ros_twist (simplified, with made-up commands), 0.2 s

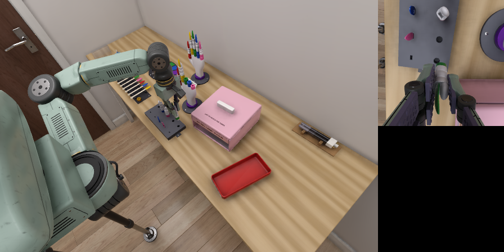R 581 186 904, 0 0 -100, 99 13 0, 15. Base. Camera 360 -337 1495, 28 55 -79, 78 -61 -15

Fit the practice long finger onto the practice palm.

twist: {linear: {x: 0.148, y: 0.089, z: 0.237}, angular: {x: 0.00, y: 0.00, z: 0.00}}
gripper: {position: 0.000}
cmd_vel: {linear: {x: 0.000, y: 0.000}, angular: {z: 0.00}}
